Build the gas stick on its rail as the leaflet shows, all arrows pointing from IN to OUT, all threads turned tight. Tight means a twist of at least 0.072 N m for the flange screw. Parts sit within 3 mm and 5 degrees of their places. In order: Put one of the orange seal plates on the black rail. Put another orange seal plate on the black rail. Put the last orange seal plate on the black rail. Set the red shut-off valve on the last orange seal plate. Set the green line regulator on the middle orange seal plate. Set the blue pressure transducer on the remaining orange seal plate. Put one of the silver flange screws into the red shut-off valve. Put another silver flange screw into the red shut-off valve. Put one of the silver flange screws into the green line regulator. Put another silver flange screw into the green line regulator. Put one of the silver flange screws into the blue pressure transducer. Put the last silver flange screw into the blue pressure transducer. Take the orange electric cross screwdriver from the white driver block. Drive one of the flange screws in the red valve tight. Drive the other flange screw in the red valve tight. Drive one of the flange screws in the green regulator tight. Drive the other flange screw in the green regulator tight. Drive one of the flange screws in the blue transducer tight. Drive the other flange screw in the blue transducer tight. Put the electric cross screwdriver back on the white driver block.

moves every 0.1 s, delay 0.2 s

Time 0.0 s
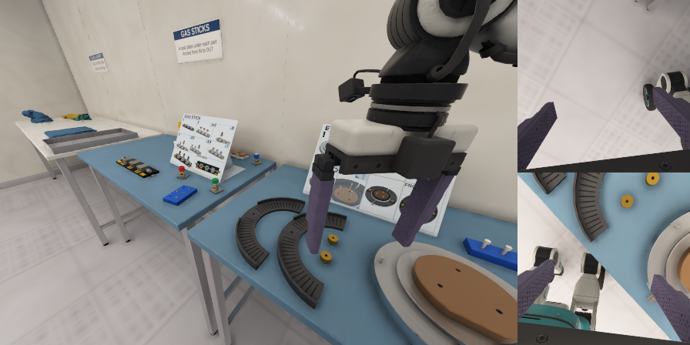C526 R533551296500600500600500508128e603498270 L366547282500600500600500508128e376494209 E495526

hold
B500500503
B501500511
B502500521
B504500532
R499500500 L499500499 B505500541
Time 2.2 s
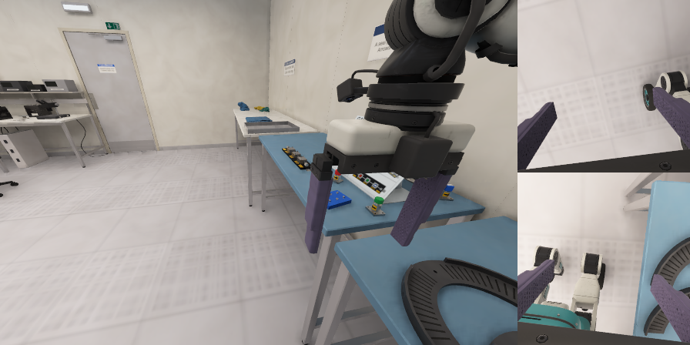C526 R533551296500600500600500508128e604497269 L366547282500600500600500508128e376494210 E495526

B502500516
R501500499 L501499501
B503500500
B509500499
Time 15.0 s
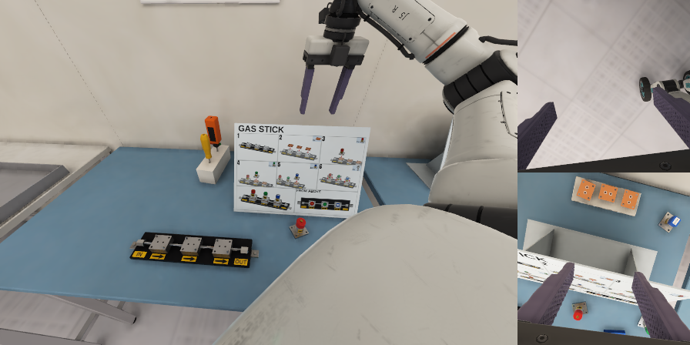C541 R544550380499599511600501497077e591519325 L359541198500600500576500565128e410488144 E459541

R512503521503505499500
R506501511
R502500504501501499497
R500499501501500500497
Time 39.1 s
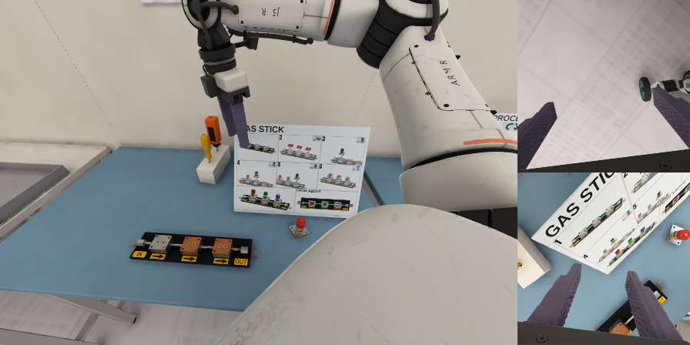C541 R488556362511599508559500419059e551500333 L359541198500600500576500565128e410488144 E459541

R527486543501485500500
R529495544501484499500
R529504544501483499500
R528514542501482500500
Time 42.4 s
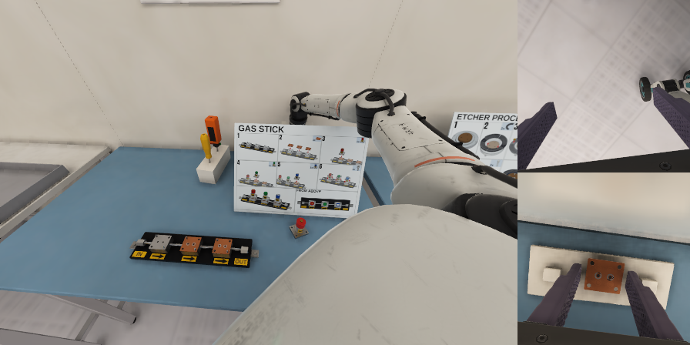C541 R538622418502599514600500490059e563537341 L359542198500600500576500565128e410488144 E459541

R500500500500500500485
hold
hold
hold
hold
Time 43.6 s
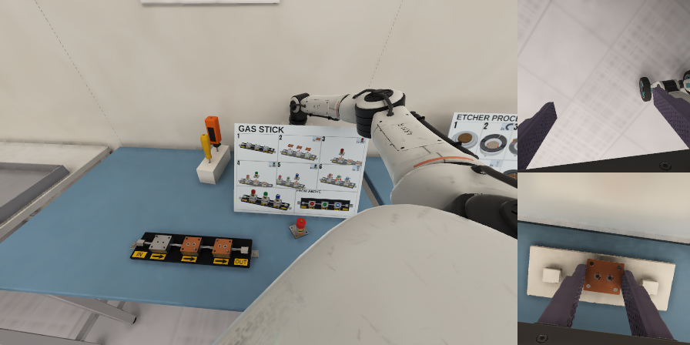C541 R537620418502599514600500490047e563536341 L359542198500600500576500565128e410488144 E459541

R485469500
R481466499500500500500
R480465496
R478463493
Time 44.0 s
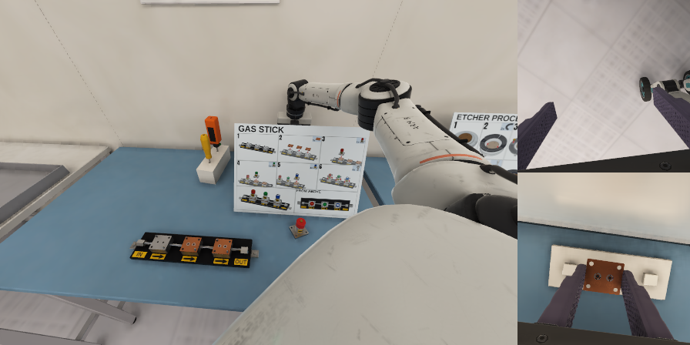C541 R531605418501599514600500490047e562531341 L359542198500600500576500565128e410488144 E459541

R478462491e494481498
R477462488e493479498
R476461484
R476460482
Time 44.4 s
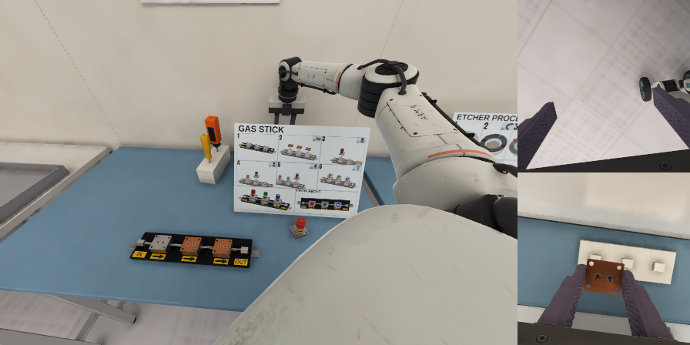C541 R520588414501599514600500490047e559522340 L359541198500600500576500565128e410488144 E459541

R476460480
R475461479
R475461479
R474461478
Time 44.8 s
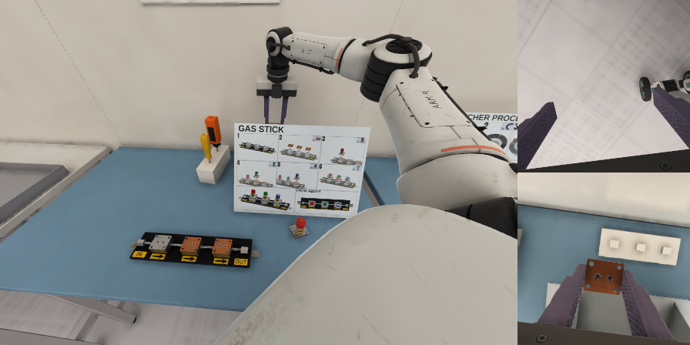C541 R511572406501599514600500490047e557514339 L359541198500600500576500565128e410488144 E459541

R473463477
R470468474
R468473471
R467480468e487484493
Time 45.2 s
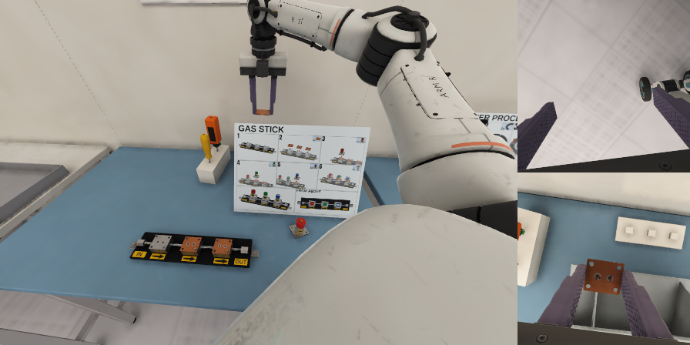C541 R497554394502599514600500490047e551507337 L359541198500600500576500565128e410488144 E459541

R466487465
R466496463
R466504463
R467512463499499501500
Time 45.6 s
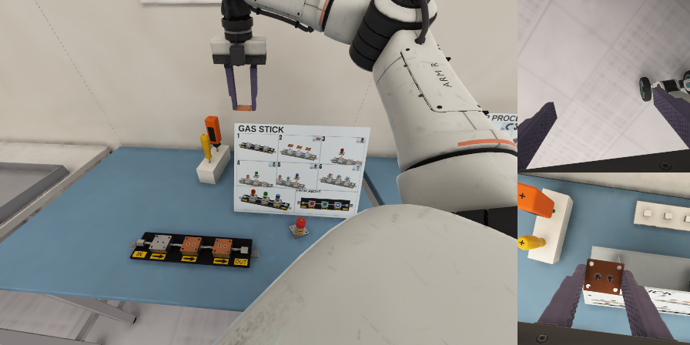C541 R483550381502599515600500490047e545501334 L359541198500600500576500565128e410488145 E459541

R469518464
R472523465
R473527466e486501499
R473528466
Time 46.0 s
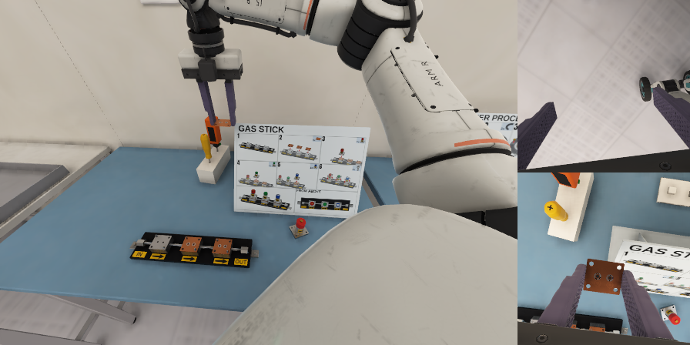C541 R469557365501599514600500491047e540502334 L359541198500600500576500565128e410488144 E459541

R473528466
R474529468
R474530468
R473530468
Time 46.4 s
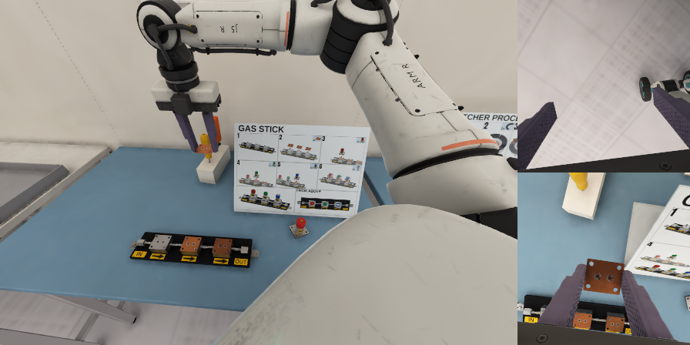C541 R456572348501599514600500491047e531503334 L359541198500600500576500565128e410488145 E459541

R473530468500499500500
R473530469e470508493
R473531470e469508491
R473532471
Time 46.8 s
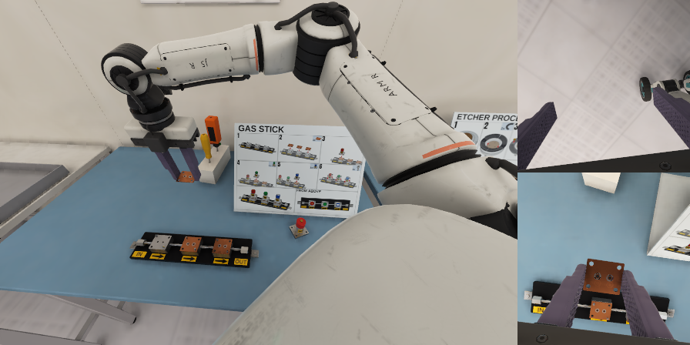C541 R445584336502599514600499491047e518507332 L359541198500600500576500565128e410488144 E459541

R473532472
R474530474
R477527477
R483521483
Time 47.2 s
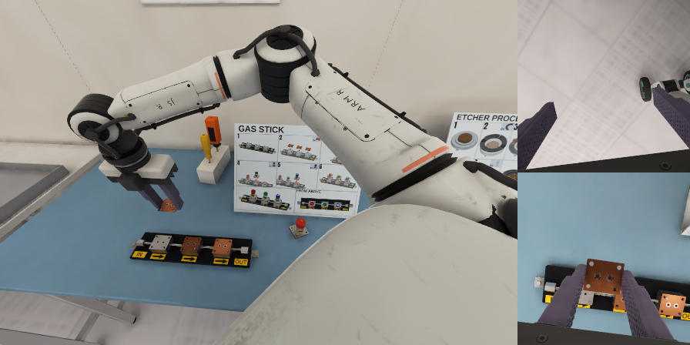C541 R432599322502599514600499491047e504514327 L359542198500600500576500565128e410488144 E459541

R489513489
R494506495
R498502499
hold
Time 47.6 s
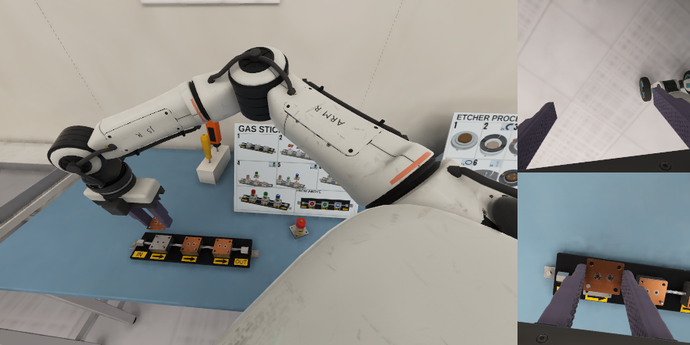C541 R428605318501599514600500491047e498518324 L359542198500600500576500565128e410488144 E459541

hold
R499504492
R498510485500499500500
R499518484
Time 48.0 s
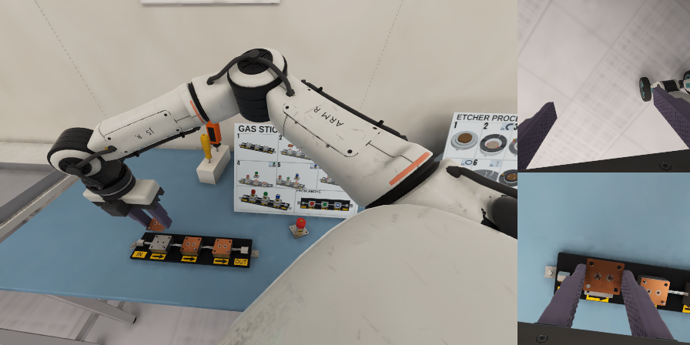C541 R427606316501599514600500492047e497518323 L359542198500600500576500565128e410488144 E459541

R499522488
R499519494
R500513498
R500509499
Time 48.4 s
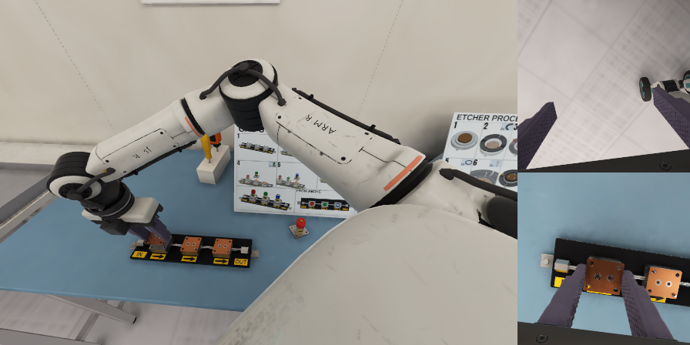C541 R427614312501599514600500492047e494522322 L359542198500600500576500565128e410488144 E459541

R500508500
hold
R500502500
hold
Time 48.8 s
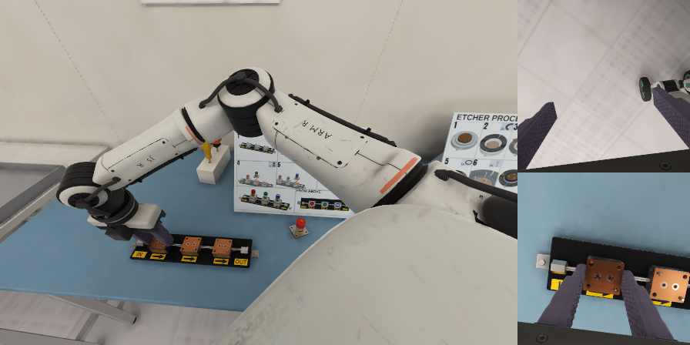C541 R427617312501599514600500492047e494524322 L359542198500600500576500565128e410488144 E459541

hold
R500500500500500500514
hold
hold
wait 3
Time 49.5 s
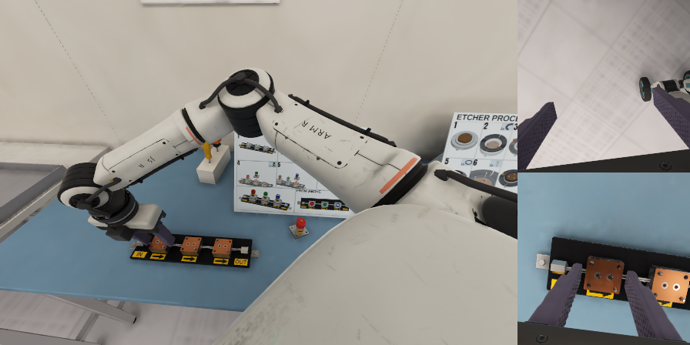C541 R427617312501599514600500492061e494524322 L359542198500600500576500565128e410488144 E459541

R500498500498500500500
R500494499495500501500
R502488498492499501500
R506480498491498500500
R517478500492497500503e522488514
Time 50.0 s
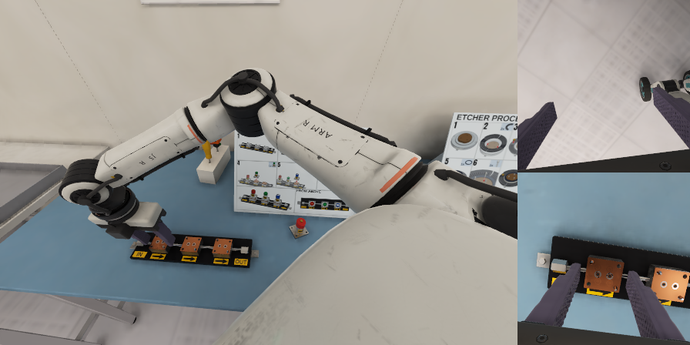C541 R427615311500600509600501493061e496524324 L359542198500600500576500565128e410488144 E459541

R534481503496495500500
R545487506499494500505
R549493507500494500500
R550497508500494499500
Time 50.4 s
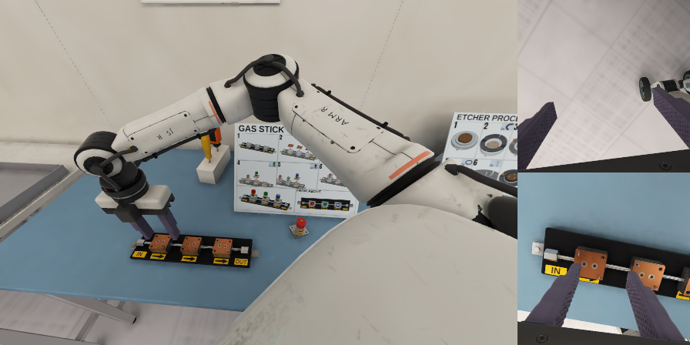C541 R438606312499600500600501499063e510518332 L359541198500600500576500565128e410488144 E459541

R550499507500495499500
R550500507500495499504
R551500507500495498500e545496508
R550500507500495498500e546496505
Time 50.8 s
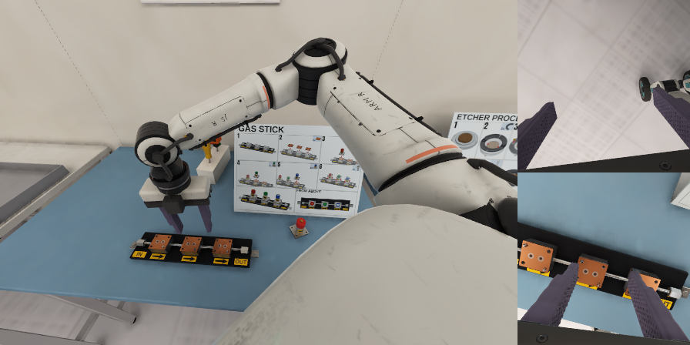C541 R459605314498600500600501507070e531516339 L359541198500600500576500565128e410488144 E459541

R550500507500494499500
R550501508500494499504
R550501507500495499500
R550500507500495499500
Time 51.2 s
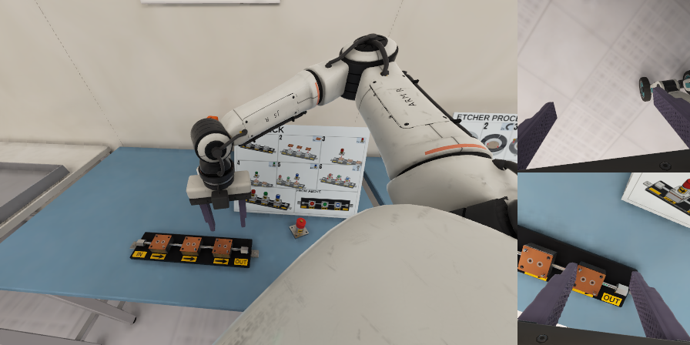C541 R482605317499600500599501516074e554516340 L359542198500600500576500565128e410488144 E459541

R550500508500495499500
R550501507500495499504
R550501507500495498500
R548501507500495498500
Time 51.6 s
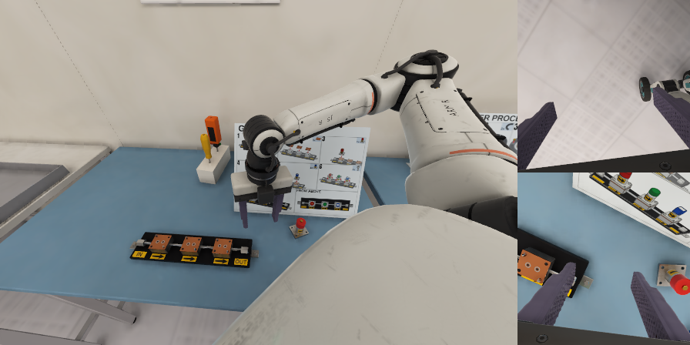C541 R504605320498600500597502524078e580524333 L359541198500600500576500565128e410488144 E459541

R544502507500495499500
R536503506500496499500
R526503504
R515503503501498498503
